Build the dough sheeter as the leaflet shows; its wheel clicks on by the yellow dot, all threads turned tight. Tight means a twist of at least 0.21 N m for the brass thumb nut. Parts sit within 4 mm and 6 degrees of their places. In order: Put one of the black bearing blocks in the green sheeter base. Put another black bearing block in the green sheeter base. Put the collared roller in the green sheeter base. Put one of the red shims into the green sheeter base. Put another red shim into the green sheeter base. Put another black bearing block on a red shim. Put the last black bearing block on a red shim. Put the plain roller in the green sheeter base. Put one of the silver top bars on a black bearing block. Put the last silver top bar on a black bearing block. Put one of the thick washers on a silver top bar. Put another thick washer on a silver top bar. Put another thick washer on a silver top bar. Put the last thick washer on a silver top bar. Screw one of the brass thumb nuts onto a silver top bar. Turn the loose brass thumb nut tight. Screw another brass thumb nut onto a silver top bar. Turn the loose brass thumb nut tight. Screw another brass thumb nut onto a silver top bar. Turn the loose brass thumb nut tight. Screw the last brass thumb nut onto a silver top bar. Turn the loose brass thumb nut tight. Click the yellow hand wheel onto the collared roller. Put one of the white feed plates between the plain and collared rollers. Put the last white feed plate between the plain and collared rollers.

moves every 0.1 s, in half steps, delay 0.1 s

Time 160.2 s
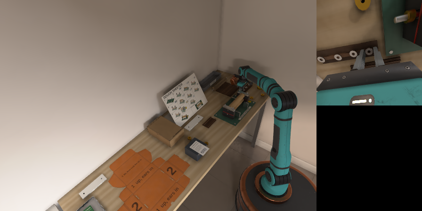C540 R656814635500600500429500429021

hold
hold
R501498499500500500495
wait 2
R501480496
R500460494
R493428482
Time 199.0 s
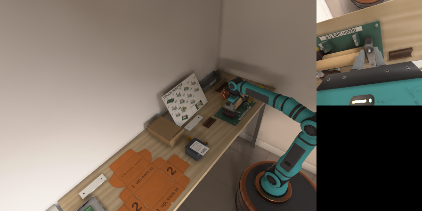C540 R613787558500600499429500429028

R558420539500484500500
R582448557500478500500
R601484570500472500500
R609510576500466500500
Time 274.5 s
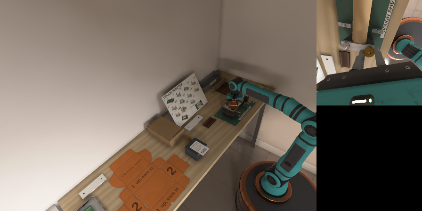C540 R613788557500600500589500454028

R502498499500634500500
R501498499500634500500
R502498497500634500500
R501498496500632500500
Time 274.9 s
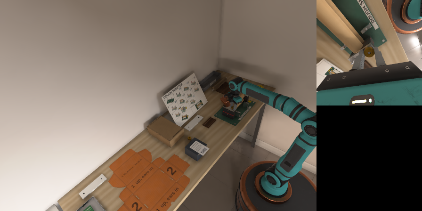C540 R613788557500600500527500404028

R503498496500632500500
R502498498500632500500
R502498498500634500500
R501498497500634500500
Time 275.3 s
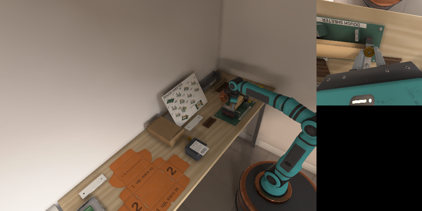C540 R613788557500600500450500414028

R502498496500634500500
R501498496500632500500
R502498497500632500500
R501498496500634500500
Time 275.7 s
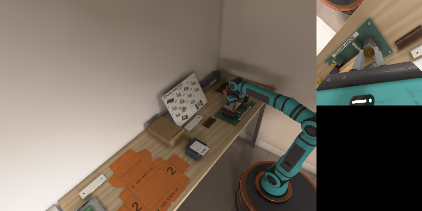C540 R613788557500600500403500477028

R501498496500634500500
R502498496500634500500
R501498498498632501500
R501498497498632501500
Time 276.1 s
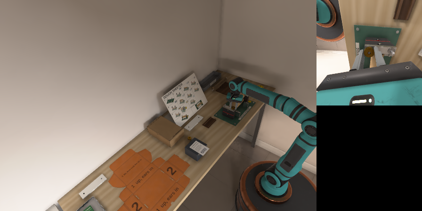C540 R613788557500600500417500555028

R500498497500632500500
R500498497500634500500
R501498498500634500500
R501498498500634500500
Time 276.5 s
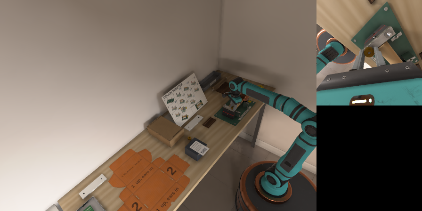C540 R613788557500600500483500598028

R500498498500614500500
R500498498500584500510
R501498497500524500505
R501498497500454500500
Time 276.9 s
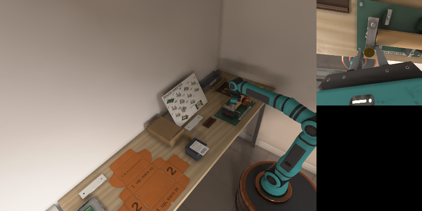C540 R613788557500600500545500589038

R501498497500398500500
R501498497500372500500
R502498498500368500500
R502498498500368500500
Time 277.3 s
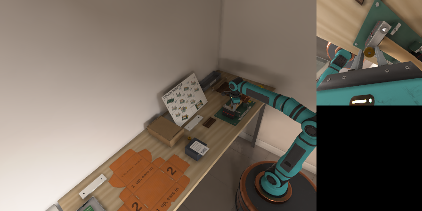C540 R613788557500600500489500599033

R502498498500368502500
R501498498499366502500
R501498498500366500500
R501498499501366501500
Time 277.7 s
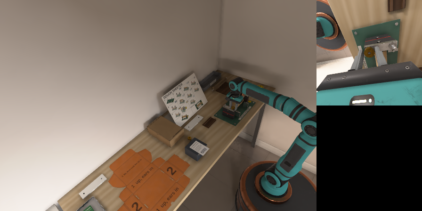C540 R613788557500600499421500561033

R502498499501368502500
R501498497501368502500
R502498498500368500500
R500498498500366500500
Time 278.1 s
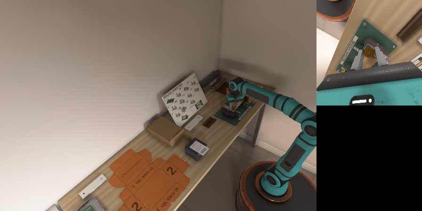C540 R613788557500600500401500485033

R501498498500366500500
R501498498502366501500
R501498498502368501500
R502496499500368500500
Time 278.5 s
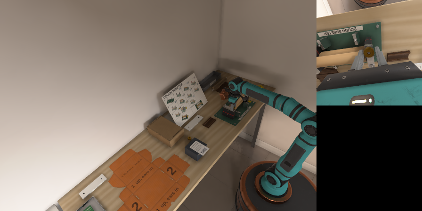C540 R613788557500600500444500417033

R502496499500368500500
R502498499498366501500
R502498498500366500500
R502498498500368500500
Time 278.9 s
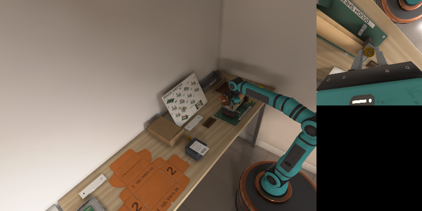C540 R613788557500600500521500402033

R501498498500368500500
R501498498500368500500
R501498498500366500500
R502498499500366500500
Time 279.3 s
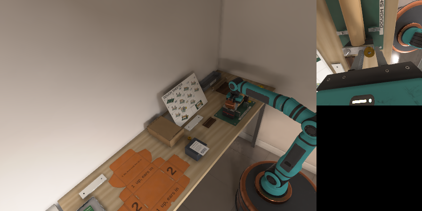C540 R613788557500600500585500448033

R501498497500376500500
R501498498500402500500
R502498498500434500500
R502498498500466500500
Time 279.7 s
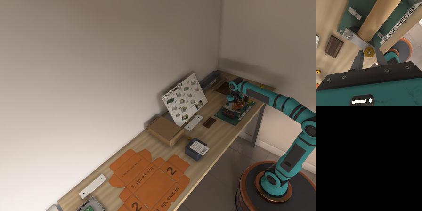C540 R613788557500600500599500515033

hold
hold
hold
R500496498500546500490
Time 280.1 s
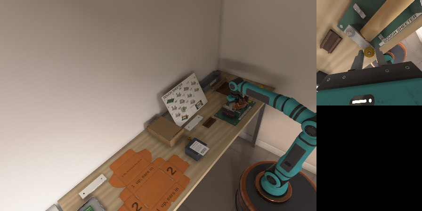C540 R613788557500600500597500525033

R500496498500590500500
R500498498500624500500
R502498498500632500500
R502498498500634500500
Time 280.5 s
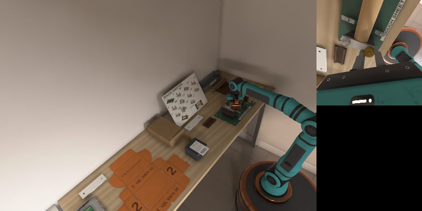C540 R613788557500600500596500473027

R501498497500634500500
R502498499500634500500
R501498499500632500500
R501498498500632500500
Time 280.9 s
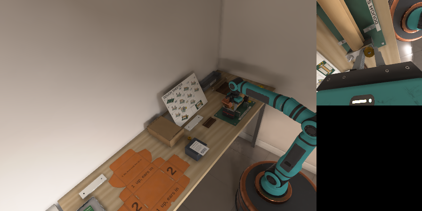C540 R613788557500600500546500411027

R501498498500632500500
R502498498500634500500
R502498498500634500500
R501498498500634500500
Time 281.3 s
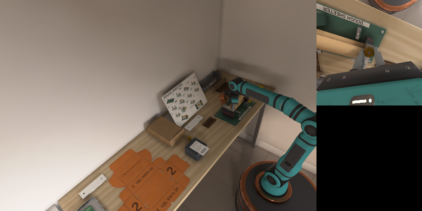C540 R613788557500600500468500405027

R501498497500632500500
R500498497500632500500
R501498496500632500500
R502498497500634500500
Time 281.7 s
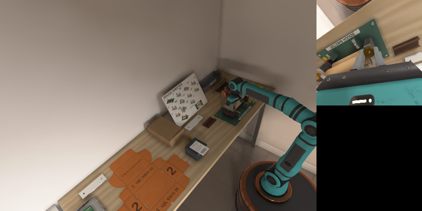C540 R613789557500600500409500458027

R501498496500634500500
R500498496500634500500
R502498498500632500500
R501498498500632500500
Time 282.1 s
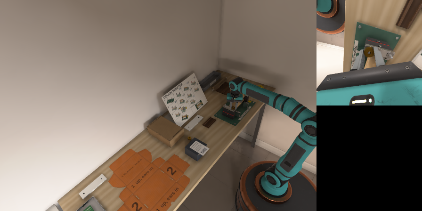C540 R613789557500600500407500538027

R501498497500632500500
R500498497500634500500
R500498497500634500500
R501498498500634500500
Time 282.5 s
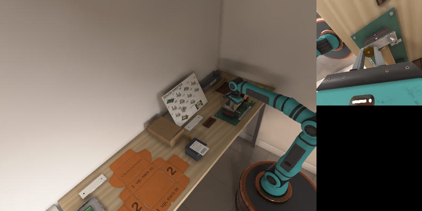C540 R613789557500600500463500593027

R501498498500632500500
R500498498500614500500
R500498498500586500510
R499498498500524500506
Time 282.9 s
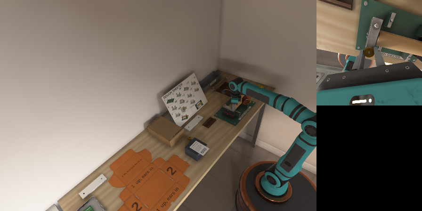C540 R613789557500600500537500593027

R501498497500452500500
R501498497500398500500
R501498497500374500500
R502498498500368500500
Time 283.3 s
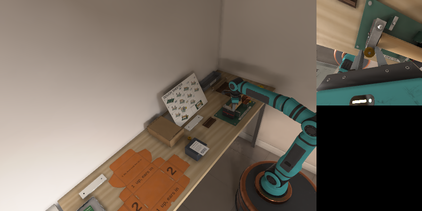C540 R613789557500600500510500600033

R502498498500366500500
R502498498502366500500
R501498498502368501500
R501496498502368501500
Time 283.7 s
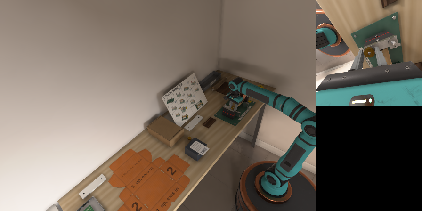C540 R613789557500600500435500576033

R501496499500368500500
R502498499500366500500
R501498497500366500500
R502498498500366500500
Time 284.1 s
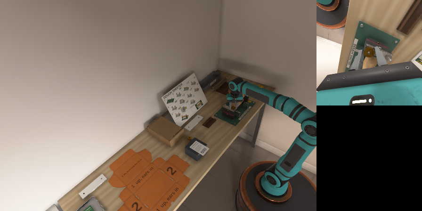C540 R613789557500600500400500505033

R502498498500368502500
R502498499499368502500
R501498498500368500500
R501498498500366500500
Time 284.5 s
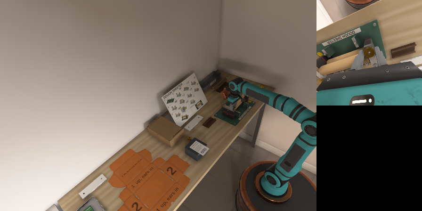C540 R613789557500600500428500431033

R502498499500366500500
R502498499500368500500
R501498498500368500500
R502498498500368500500
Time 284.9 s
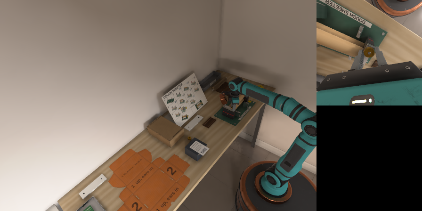C540 R613789557500600500500500400033

R502498498500366500500
R501498498500366500500
R501496498500366500500
R501496498500368500500
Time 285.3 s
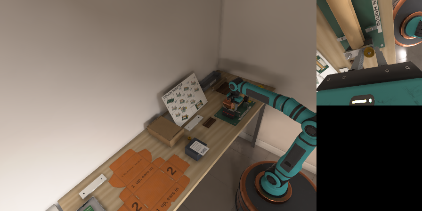C540 R613789557500600500573500432033

R502498499500368500500
R501498497500376500500
R501498498500402498500
R502498498500434500500
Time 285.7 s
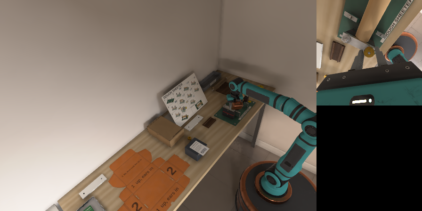C540 R613789557500600501600500503033

R500498498500466500500
hold
hold
hold
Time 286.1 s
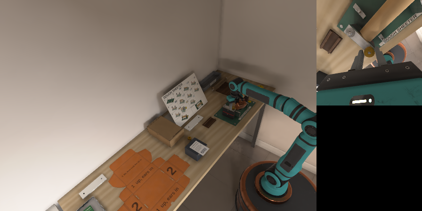C540 R613789557500600500597500525033

R502498499500546500491
R502498499500590500500
R500498498500624500500
R502498498500632500500
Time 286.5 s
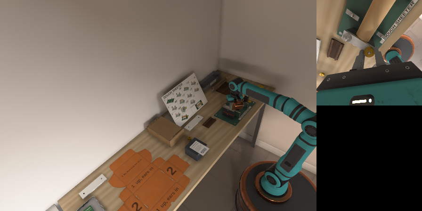C540 R613789557500600500600500493028

R502498498500634500495
R502498499500634500500
R502498499500634500500
R501498499500632500500
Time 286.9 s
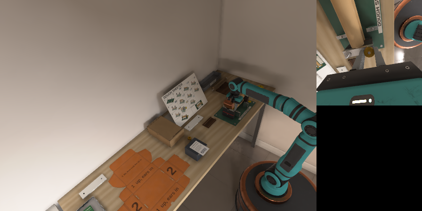C540 R613789557500600500563500422028

R501498498500632500500
R501498498500632500500
R502498498500634500500
R502498498500634500500
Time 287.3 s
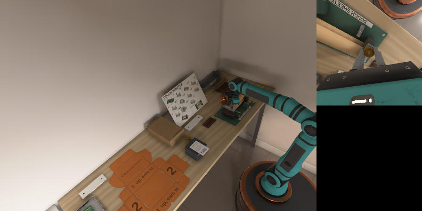C540 R613789557500600500488500401028

R501498498500634500500
R501498497500632500500
R502498496500632500500
R503498497500634500500
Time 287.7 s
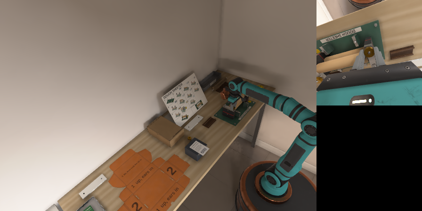C540 R613789557500600499419500441028

R502498497500634500500
R501498496500634500500
R500498498500632498500
R502498498500632498500
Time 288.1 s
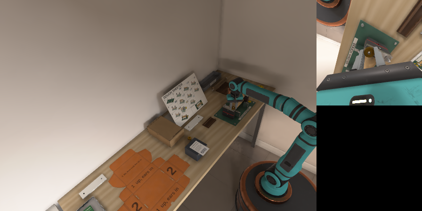C540 R613789557499600500402499518028

R501498498499632498500
R501498497500634500500
R500498497500634500500
R501498498500634500500
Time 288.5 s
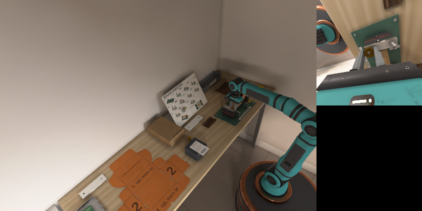C540 R613789557500600500445500584027

R501498498500632500500
R501498498500632500500
R502498498500614500500
R502498498500586500510
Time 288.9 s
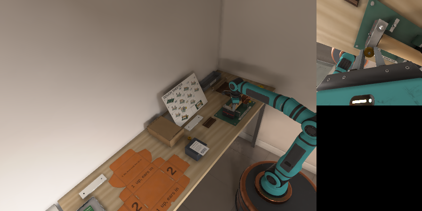C540 R613789557500600500523500597027

R501498497500524500506
R501498497500454500500
R501498497500400500500
R501498497500376500500
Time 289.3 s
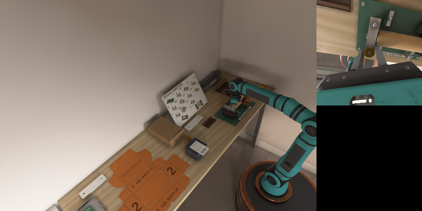C540 R613789557500600500529500596033

R502498498500370500500
R502498498500368500500
R500498498500368500500
R501498498502368501500
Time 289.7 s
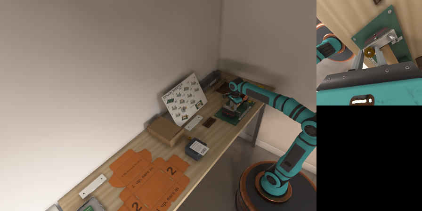C540 R613789557500600500453500588033

R501496498502368501500
R501496499501368501500
R502498499500368500500
R502498499500368500500
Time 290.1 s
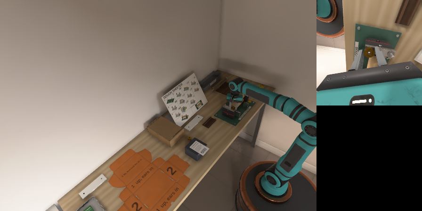C540 R613789557500600500404500527033

R502498498500370500500
R502498498500370500500
R500498498500370500500
R501498498499368502500
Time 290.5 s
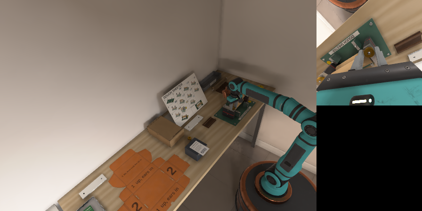C540 R613789557500600500414500450033

R501498498499368502500
R501498499500368500500
R502498499500370500500
R501498497500390500500
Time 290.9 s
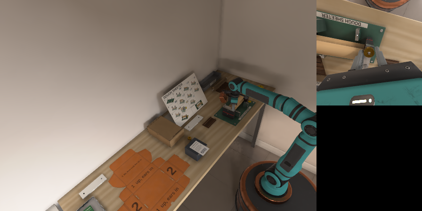C540 R613789557501600500476500403033

R502498498500418502500
R502498498500452502500
hold
hold
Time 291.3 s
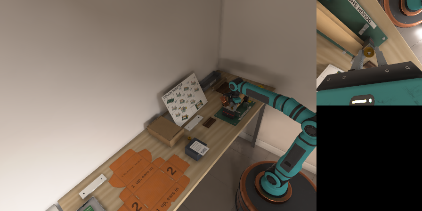C540 R613789557500600500523500403033

hold
R500498498500538500486
R500498498500578500500
R500498498500606500500
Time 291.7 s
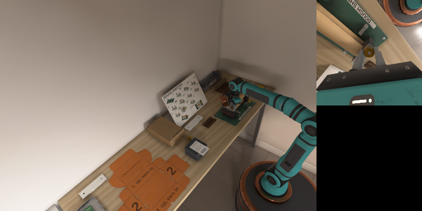C540 R613789557500600500513500401028

R500498498500614500500
R502498498500614500500
R501498498500612500500
R501496497500596500500
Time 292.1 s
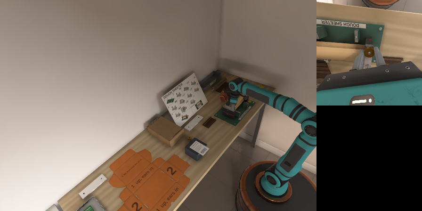C540 R613789557500600500447500415028

R500496497500576500500
R500496497500562500500
R501496498500558500500
R501496498500556500500
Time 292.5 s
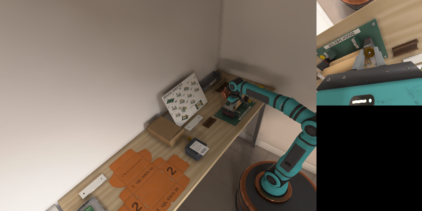C540 R613789557500600500414500448028

R501496498500556500500
R501496498500556500500
R501496498500556500500
R500496498500556500500
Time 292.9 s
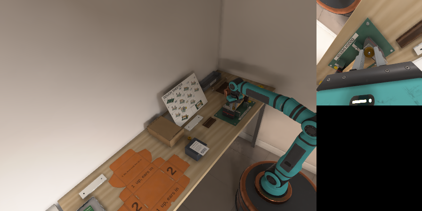C540 R613789557500600500402500481028

R500496498500556500500
R500496498500558500500
R500496498500558500500
R502496498500558500500
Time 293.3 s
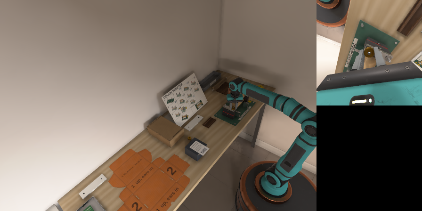C540 R613789557500600500401500515028

R502496498500554500500
R501496498500544500500
R501496497500532500500
R501498497500490500500
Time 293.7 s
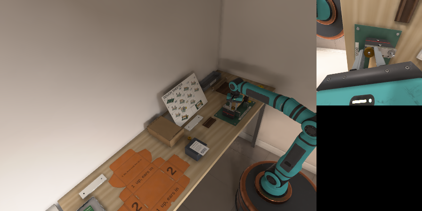C540 R613789557500600500410500543028

hold
hold
hold
hold
